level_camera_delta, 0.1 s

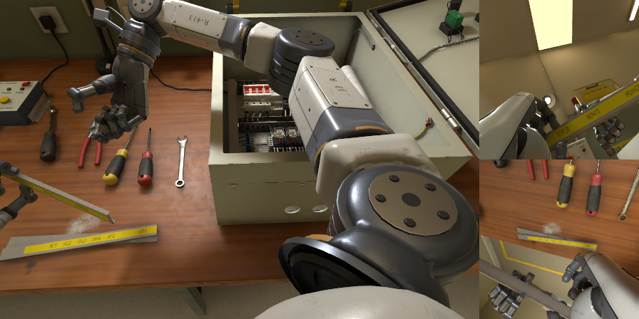R -251 295 298, -48 1 -87, 1 100 0, 28, tips 16 17 107, 16 77 108, 6 44 74, -10 40 66, -21 39 60. L -326 323 227, 47 8 88, -3 100 -7, 10, tips 17 -29 107, 18 -63 108, 6 -45 63, -10 -43 56, -22 -42 51. Camera 1281, 0 79 62, 100 0 0

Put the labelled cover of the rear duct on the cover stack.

R500500500500500500499t500500500i500500500m500500500r500500500l500500499 L498511497490496505490t501495497i502509496m500500500r500501500l500500500
